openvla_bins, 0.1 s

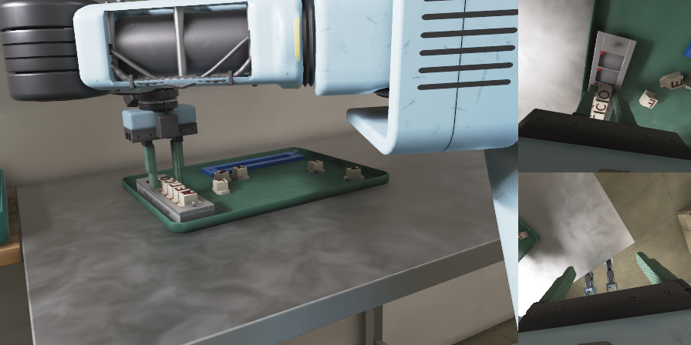R 507 -243 773, 5 96 26, 100 -7 5, 110. L -159 10 827, 5 96 26, 87 -17 47, 33. Base. Camera 263, -5 -96 -26

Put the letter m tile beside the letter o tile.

128 128 128 128 128 128 255 129 121 126 128 128 128 76 128 128 128
